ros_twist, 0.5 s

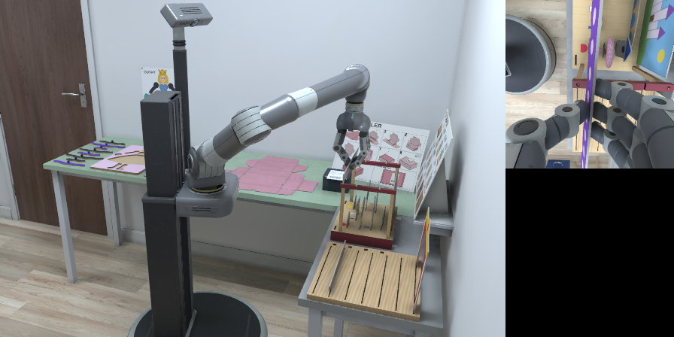R 582 -66 318, 2 0 -100, 97 -24 2, 0, tips 0 -11 175, 30 10 177, 0 9 178, -30 8 178. Base. Camera 389 -1636 858, -9 93 -35, 100 10 0

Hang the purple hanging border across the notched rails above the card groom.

twist: {linear: {x: 0.085, y: 0.197, z: -0.056}, angular: {x: 0.03, y: 0.13, z: 0.01}}
gripper: {position: 0.000}
thumb: {thumb_x: 0.000, thumb_y: 0.000, thumb_z: 0.000}
index: {index_x: 0.000, index_y: 0.000, index_z: 0.000}
middle: {middle_x: 0.000, middle_y: 0.000, middle_z: 0.000}
ring: {ring_x: 0.000, ring_y: 0.000, ring_z: 0.000}
cmd_vel: {linear: {x: 0.000, y: 0.000}, angular: {z: 0.000}}
